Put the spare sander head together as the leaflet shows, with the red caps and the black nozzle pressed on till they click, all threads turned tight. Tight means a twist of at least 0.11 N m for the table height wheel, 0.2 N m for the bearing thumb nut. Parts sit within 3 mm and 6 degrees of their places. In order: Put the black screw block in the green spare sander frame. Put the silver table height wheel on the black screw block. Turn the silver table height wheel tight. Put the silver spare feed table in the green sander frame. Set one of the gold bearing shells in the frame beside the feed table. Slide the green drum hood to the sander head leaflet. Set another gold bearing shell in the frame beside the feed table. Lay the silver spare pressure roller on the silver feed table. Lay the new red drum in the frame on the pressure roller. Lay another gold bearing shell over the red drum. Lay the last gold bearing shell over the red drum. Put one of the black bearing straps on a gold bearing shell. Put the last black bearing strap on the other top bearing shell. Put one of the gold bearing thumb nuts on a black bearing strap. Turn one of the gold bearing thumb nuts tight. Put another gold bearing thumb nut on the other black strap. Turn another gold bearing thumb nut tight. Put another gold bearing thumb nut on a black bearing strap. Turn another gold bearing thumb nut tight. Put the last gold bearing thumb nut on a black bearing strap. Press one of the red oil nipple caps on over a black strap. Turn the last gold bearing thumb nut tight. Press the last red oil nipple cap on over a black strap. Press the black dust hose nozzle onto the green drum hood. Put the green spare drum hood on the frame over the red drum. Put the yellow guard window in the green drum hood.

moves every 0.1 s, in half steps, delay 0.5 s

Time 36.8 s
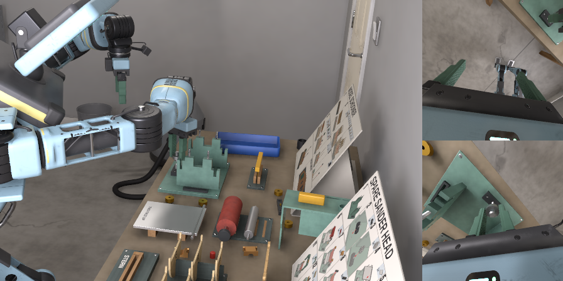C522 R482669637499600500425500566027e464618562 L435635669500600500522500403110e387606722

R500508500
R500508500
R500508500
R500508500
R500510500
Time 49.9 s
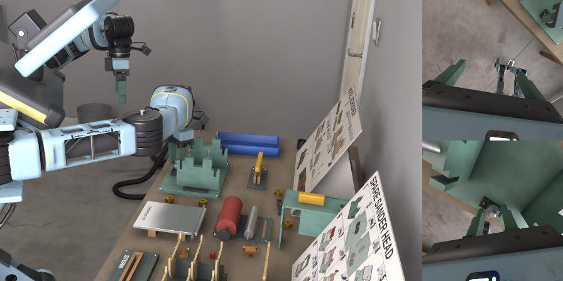C522 R482676636499600500572500431035e464620562 L435635669500600500522500403110e387606722

R500498500500386500500
R500500500500384500500e500498500
R500500500500382500500
R500500500500382500500
R500502500500382500500e500498504
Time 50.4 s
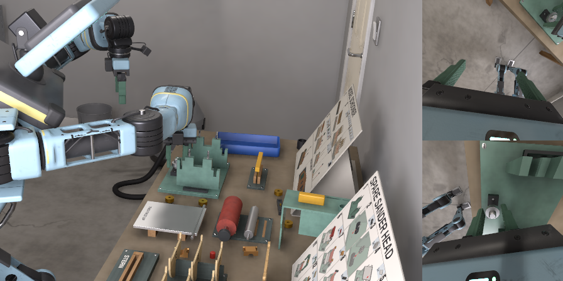C522 R482676636499600499595501530035e464620562 L435635669500600500522500403110e387606722

R500500500500382500500
R500500500500382500500
R500502500500384502500
R500500500500386502500e500498502
R500500500500388500500
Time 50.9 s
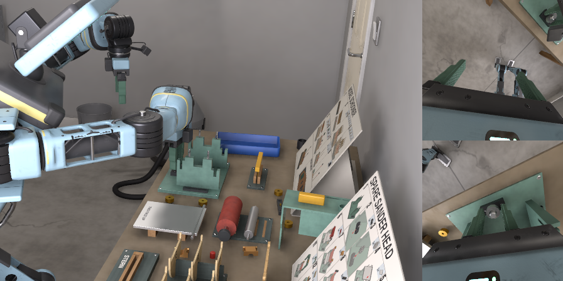C522 R482676637500600499505501600035e464621562 L435635669500600500522500403110e386606722

R500498500500400500484
R500500500500442500500
hold
hold
R500500500500514500500
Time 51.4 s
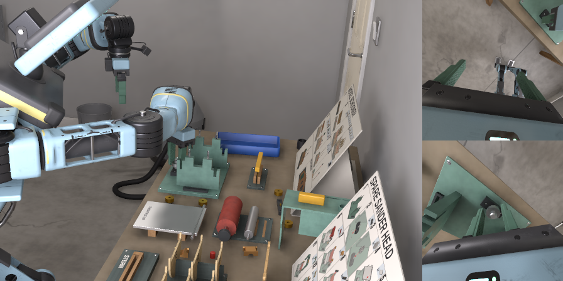C522 R482676637500600500415500552035e464621562 L435635669500600500522500403110e386606722

R500502500500556500500e500496502
R500502500500596500490
R502502500500612500500
R502502500500614500500e500498500
R502502500500616498500
